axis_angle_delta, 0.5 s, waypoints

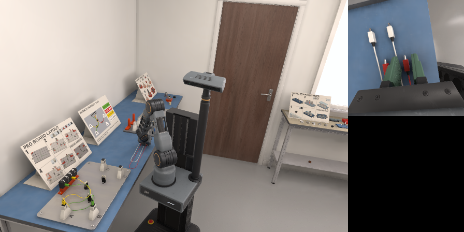R -231 -330 24, -61 -17 -77, -28 96 1, 24. Base. Camera 1106 553 987, -82 -40 -41, -47 88 7

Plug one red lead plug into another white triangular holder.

position: 0.0 0.0 0.0; rotation: -0.36 0.25 -0.90 0.5; gripper: 0.0
base: 0.0 0.0 0.0
